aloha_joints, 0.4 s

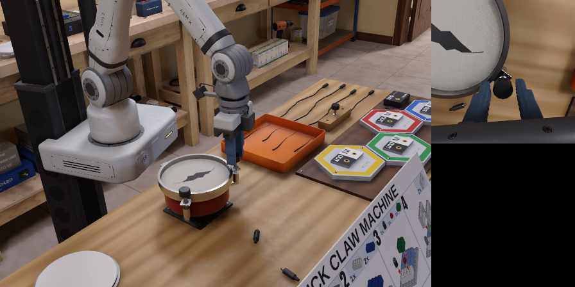R joints 18 18 117 0 45 167, 486 -137 122, 0 0 -100, 8 100 0, 32. Torso joints 419. Base. Camera 823 -1017 673, -35 80 -48, 93 37 -5
[0.311, 0.309, 2.041, -0.001, 0.793, 2.914, 0.29, 0.419, 0.000, 0.000, 0.000]

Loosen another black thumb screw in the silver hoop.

[0.311, 0.308, 2.043, -0.001, 0.793, 2.914, 0.00, 0.419, 0.000, 0.000, 0.000]
